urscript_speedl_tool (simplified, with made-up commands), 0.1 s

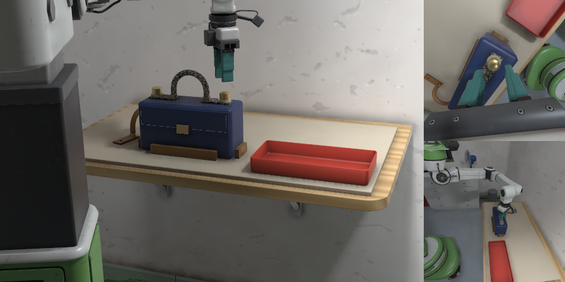R 21 373 1615, 0 100 0, 33 0 -94, 38. Base. Camera 595, -1 32 95, 100 3 0

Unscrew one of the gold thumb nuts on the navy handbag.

speedl(in_tool([0.000, -0.001, 0.018, 0.00, 0.04, 0.14]), a=5)
rq_move(153)
set_base([0.000, 0.000, 0.00])
